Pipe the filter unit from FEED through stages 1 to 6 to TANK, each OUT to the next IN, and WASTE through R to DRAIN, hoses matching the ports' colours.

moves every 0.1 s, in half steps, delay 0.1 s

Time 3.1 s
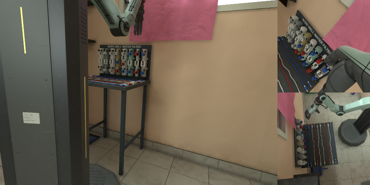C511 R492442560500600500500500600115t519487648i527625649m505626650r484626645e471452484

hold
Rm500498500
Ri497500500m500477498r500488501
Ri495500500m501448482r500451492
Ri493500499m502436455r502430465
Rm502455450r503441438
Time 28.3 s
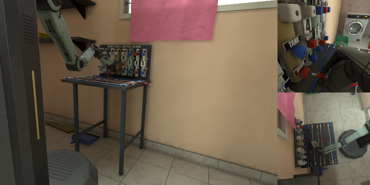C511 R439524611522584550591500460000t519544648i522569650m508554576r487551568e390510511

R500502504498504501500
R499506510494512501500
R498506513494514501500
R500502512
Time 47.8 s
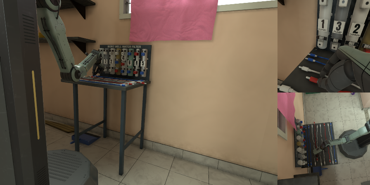C511 R396536607458586530541488590000t520546648i522565649m508553589r487548579e394526484

R492522502t501510496i502490496m500500496r500500497
R483510507t499498501i499503501m500500501r500500501
R467502515i499505502
R452502521t500499501i500501501m500500501r500500501
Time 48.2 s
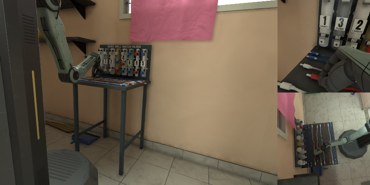C511 R393538609458585531541488590000t519545648i522567650m508552589r487548579e392526484

R445504525t501503499i501496499m500500497r500501498
R445504525t501506498i501493498r500500497
R447504524m500500496r500500496
R451502523i500498499m500500496
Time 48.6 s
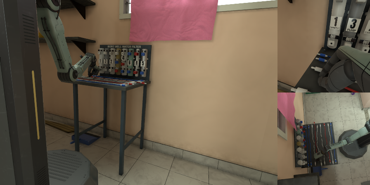C511 R381539614458586530541488590000t520548647i523563649m508553585r487549576e389525488

R450502522t500496502i499506502m500500504r500500504
R452502521
R465502516t499495502i499504501m500499504
Rt500495502m500500502
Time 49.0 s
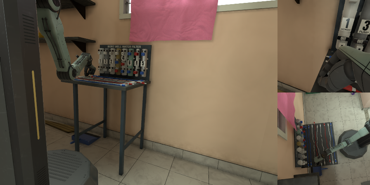C511 R372539619458586530541488590000t520546648i522569651m508552589r487549580e385523491

R497504502t499495501
hold
Rt499495501
R500500500
Rt500495501
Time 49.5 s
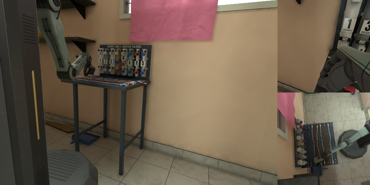C511 R372538619458585531541488590000t519545648i522569650m508552590r487549580e385523492

hold
Rt500496501
R500502500
Rt499495501i500502500
Rt499491500i499506500
R500494500t499488500i499508500
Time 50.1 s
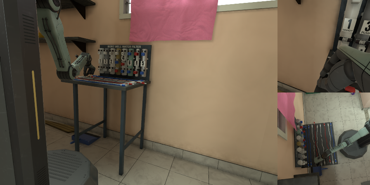C511 R372538619458585531541488590001t520541649i521570650m508552590r487549580e385523492

R502472503t499488500i499506500
R506450510t500495500
R513442527t500503500
R516450532t500505500
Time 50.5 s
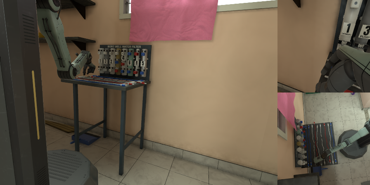C511 R373531621458585531541488590015t519530649i521576650m508552590r487549580e386520497

R512472521t500505500
hold
hold
R529504479497500502500t500502500i500499500
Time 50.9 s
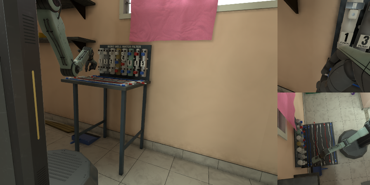C511 R375526624458585530541488590010t519536649i521576650m508552590r487549580e387518500

R561508458490502503500t500505500i501495500
R572510449491502505500t501505499i501495499m500500499r500500499
R572510449491500505500t500502500i500498500m500500499r500499500
R571512450490498506500t500503499i500498499r500499500
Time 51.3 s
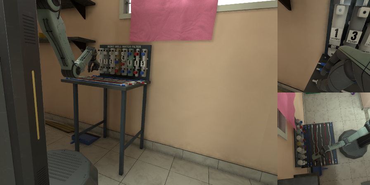C511 R387528616456586527543494590003t520540649i522572650m508552589r487549580e393521495

R566510455491498505500t500509498i501492498m500500498r500500498
R541506472t500502499i500498499m500500501r500501500
R515502489t501507498i501494498m500500498r500501498
R500500500497500499500t500495502i499505502m500500501r500500501
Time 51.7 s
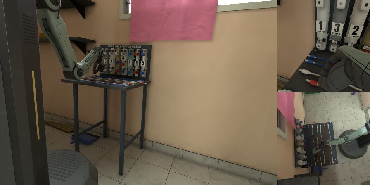C511 R398529607453585522542499591000t520545647i522568649m508552589r487549579e396522491

Rm500500501
hold
R499502498t500501500i500499500
R494520501500502500500t500504499i501497499
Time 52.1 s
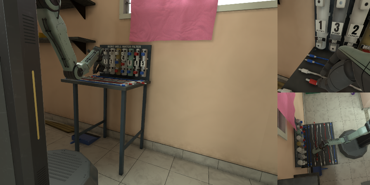C511 R398529608453586521542500591002t520541649i521572650m508552589r487548579e396522492

R489540502t500502500i500498500
R492544502
R497536502
R492522502
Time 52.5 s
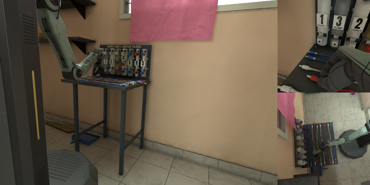C511 R396537608453586522543500590000t520544649i521570650m508552590r487548579e395524489

R482508506
R466502513500498500500
R450502517500492500500
R444504519500490500500t500500499
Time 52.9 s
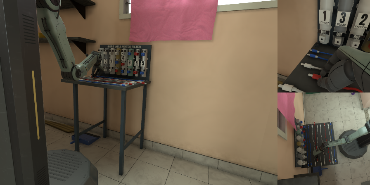C511 R391539610453586521541500591000t519543649i521571651m508552590r487548579e393523491

R445504518500490500500i500498499
R445504518500490500500
R445502518500490500500i500499500
R447502517500490500500
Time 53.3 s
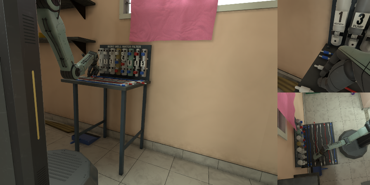C511 R379539614452586517534500594000t520544648i522569650m508552590r487548579e390521494

R449502516501490502500
R459502512501494502500
R468502509502496499500t499498501
R481502507502496499500
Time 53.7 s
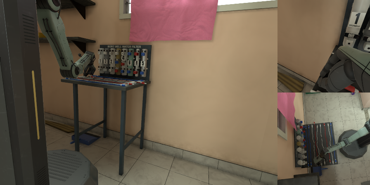C511 R369539617451586514528500596000t520545648i522569650m508552590r487548579e387520497

R487504505
Rt500498501
Rt500498501
hold
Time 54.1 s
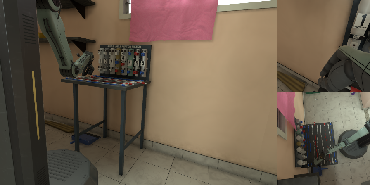C511 R367539617451586514527500596000t519544649i522569650m508552590r487548579e387520498

hold
R499504498t500494501i500503500
R499500498t500490501i499507500
R500486500t500487501i499508500
R504470502t499490500
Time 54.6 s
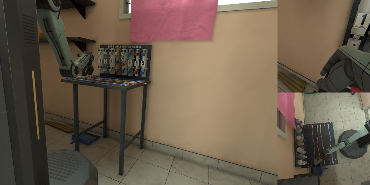C511 R367538617451586514527500596009t520535650i521574650m508552590r487548579e387520498

R512460509t500498499
R519458517t500503499
R524460521
R526464522t500503500
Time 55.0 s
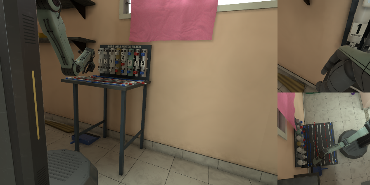C511 R370529620451586514527500596011t519534649i521577650m508553590r487548579e389516503

R518478515
hold
hold
hold
R532504479500504500500t500504500i501496500
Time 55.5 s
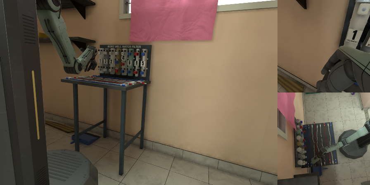C511 R373526622451586514527500596010t520536649i521577650m508553590r487548579e390514506

R565508460500510500500t500503499i500497499
R578510451500512500500t500509498i501491498m500500498r500500498
R574508453500512500500t500502500i500498500m499500500r500500501
R574510455498512501500t500504499i500497499m500500499r500500499
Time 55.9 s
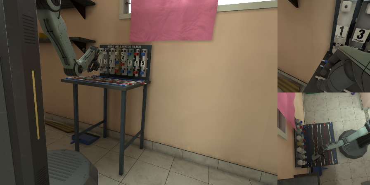C511 R386528614452586518534499594001t520542648i522570649m508553589r487548579e394520497

R568508458498512501500t500497501i500503501m500500501r500500501
R542504473t500502500i500499500
Rt501508498i501492498m500500497r500500498
R500502500t500501500i500501500m500500501r500500501
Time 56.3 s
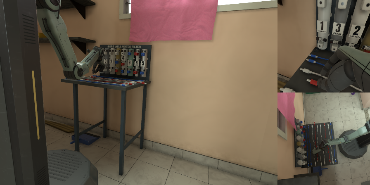C511 R397529607452585521540500592000t520542648i522570650m508552589r487548579e397522492

Rt499496501m500500501r500500501
R500504500t499496502i499504502
R496522500500502500500t500499500i500502500
R490540503500504500500t501508498i501494498m500500498r500500498
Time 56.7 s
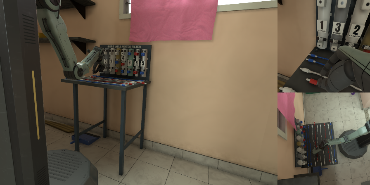C511 R397530607453586521540500592001t519542649i521571650m508553590r487548580e396522491

R492544502t500501500i500498500m500500501r499500500
R496536500t500504499i500498500m500500499r500500499
R492522502t501508498i501493498m500500497r500501497
R482508508t500498501i500501501m500500501r501500501
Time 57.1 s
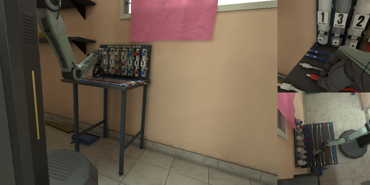C511 R396539608453586521541500591000t520546648i522568649m508553589r486548579e395524489

R467502515t500499500i500499500m500500501
R454502520t500503499i500497499m500500499r500499500
R447504524i501495498m500500497r500500497
R445506525m500500496
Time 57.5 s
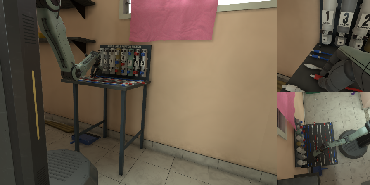C511 R389538611453586522541500591000t519545648i522569650m508553588r487548578e392523491

R446506522r500501497
R448502523m500500498
R450502522t501502500i500498500m500500498r500501498
R450504522t501503499i500497499
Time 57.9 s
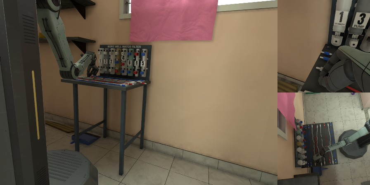C511 R377539616453586521541500591000t519549647i522566649m508553584r487549575e388521495

R465502516t500493502i499504502m500500502r500500502
R485502506t500492502m500501504r500499506
Rt500492502m500500503
Rt499493502m500500503
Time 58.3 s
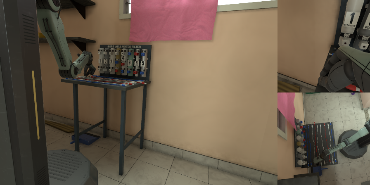C511 R371539619453586521541500591000t520546648i522569650m508553586r487549578e386521496

R500500500t499494502m500499503
hold
Rt498496501
hold
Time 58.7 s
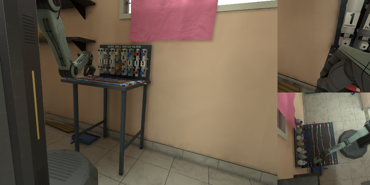C511 R371539619453586521541500591000t520542649i521569651m508552590r487549580e386520496

hold
Rt498496500i500501500
R502500499t498492500i499505500
Rt498489499i499507499
R500498500t498489499
hold
R500494500t500498500
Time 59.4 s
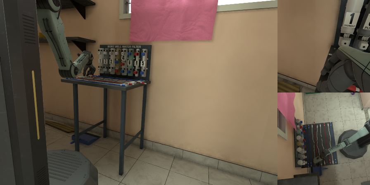C511 R371539619453586521541500591014t518531648i521576650m508552590r487549580e386520496

R501484502t501504500
R504472502t502506500
R511464507t501505500
R520460511
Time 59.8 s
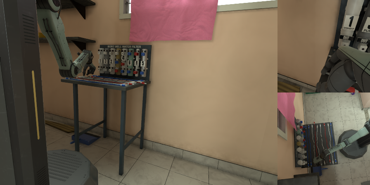C511 R372535619453586521541500591011t519534648i521576650m508552590r487549580e387519498

R526458517
R527464519
R519478512
hold
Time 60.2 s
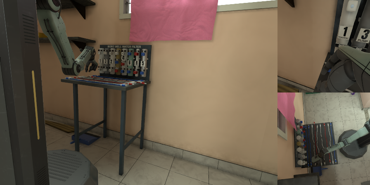C511 R377526623453586521541500591009t519536648i521576650m508552590r487549580e389516504

hold
hold
R537488483500498500500t500502500i500498500
R568478470t500503500i500497500
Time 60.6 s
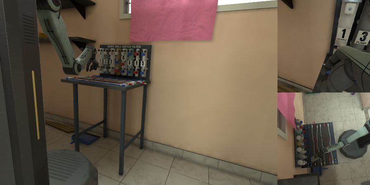C511 R380525621453586521541500591009t519536648i521576650m508552590r487549580e390516503

R555482475500498500500t500503500
Rt500501500i500499500
R500502500t500504499i500496499m500500499r500500499
Rt500500501i500500501m499500500
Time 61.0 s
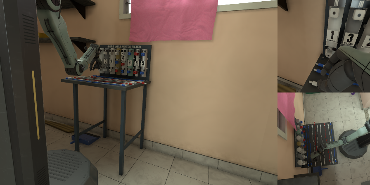C511 R387523618453586521540500592004t520539648i521573650m508552590r487549580e394516502

Rt500500501i500501500m499500500
Rt501507498i501493498m500500498r500500498
R514508485500502500500t500501500i500499500m501500500r500500501
R533520465t501507498i501494499m501500499r500500499
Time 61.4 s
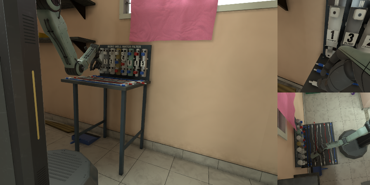C511 R388524617453586521541500591000t520543648i522569649m508552588r487549578e394517501

R546528452500504500500t501511497i502490497m500500496r500500497
R548528451t499498501i499502501m500500501r500500501
R533522465
Rt499493502
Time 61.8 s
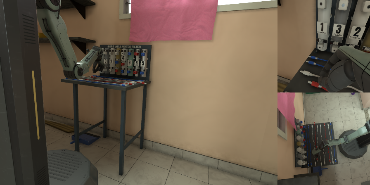C511 R397529608453586522542500591000t520544648i522569650m508552589r487548579e396522492

R502502499
Ri500501500
R500500500t500502500i500499500
R496514500500502500500t500504499i500497499
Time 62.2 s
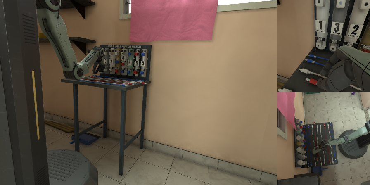C511 R398530608453586522542500591001t519541649i521571650m508552590r487548580e396522492

R490534503500504500500t500501500i500499500
R492544502t500503499i500497499
R497540502t501509497i502491497m500500497r500500497
R495526503t502516494i503484494m500499496r500500496
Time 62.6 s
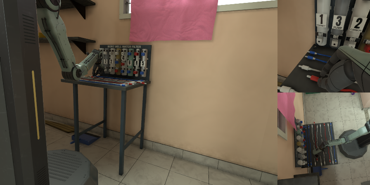C511 R396538608454586522544500590000t520546648i522566649m508552589r487549579e395524489

R487512505t502516494i503485494
R469504511500498500500t501508498i501493498m500500496r500500496
R452504516500494500500t500502500i499499500m500500496
R444504519500490500500t500492503i498508503m500500499r500500499
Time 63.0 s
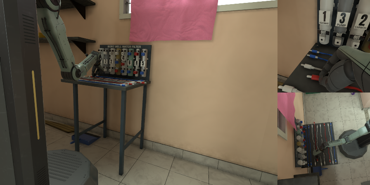C511 R391538610453586522542499591000t518551646i523563648m508552583r487549574e393523490

R439508519498488501500t502496502i500503501m500501506r500500505
R439512519497490499500t502500500i500498499m500501504r500500503
R444506519500490500500t501498500i500501500m500501503r500500503
R447502517500490500500m500500502r500500502
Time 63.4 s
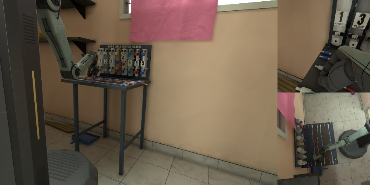C511 R379539614452586518535500594000t520548647i522566649m508553587r487548577e390522494

R453502515500492500500t499494501
R473502509t499495502
R490502503
hold
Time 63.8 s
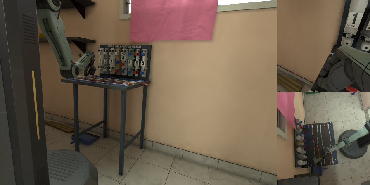C511 R372539616451586516531500595000t520544649i522569650m508552589r487548579e388520496

R500500500
hold
hold
hold
hold
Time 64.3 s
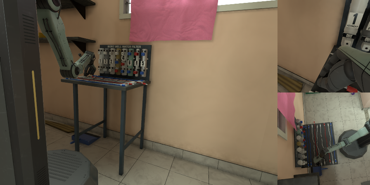C511 R372539616451586516531500595000t520543649i522569650m508552589r487548579e388520496

Rt499497500i499501500
R500496500t499493500i499505500
R502482499t499489499i499507500
R504468502t500493499i499506500
R510460510t501498499
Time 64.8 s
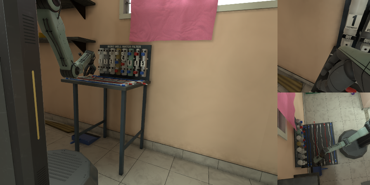C511 R373535616451586516531500595011t519534648i521575650m508552590r487548579e389520497

R518458515t501502500
R524458521
R526464522
R517476513
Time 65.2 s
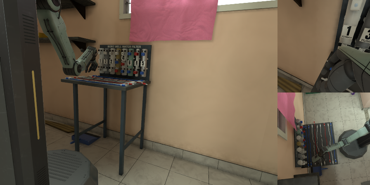C511 R377527620451586516531500595010t520535648i521576650m508553590r487548579e391516504

hold
hold
hold
hold
R527500487500500493500t500499500i500502500
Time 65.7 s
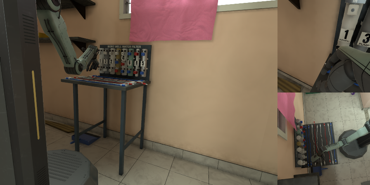C511 R378526621451586516531500595010t520536648i521576650m508553590r487548579e391515504

R556500473501502486500
R580500459502504480500i500501500
R595500452502504476500
R599502448501504474500
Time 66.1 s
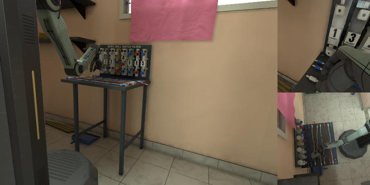C511 R395526613465592518533494594011t519535648i521578650m508553590r487548579e395519499

R602500448499504475500
R604502447498504473500
R603502450497504474500
R603502450494504473500
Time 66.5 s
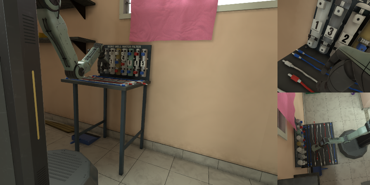C511 R418526601483597519534488593011t519535648i521577650m508553590r487548579e399522492

R602502448494504473500
R602502448494504473500
R603502450492504474500
R602502453490504475500
